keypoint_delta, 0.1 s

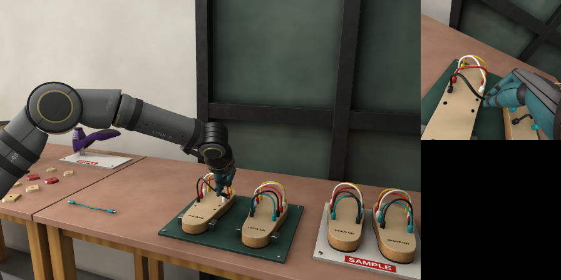R 20 362 840, -23 95 21, 64 -1 77, 0, tips 9 38 105, 14 44 106, 5 38 53. Base. Camera 454, 0 26 97, 100 1 0

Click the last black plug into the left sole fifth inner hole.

R492500516533510467536510475t504515495i502487495m500500500 B500500500
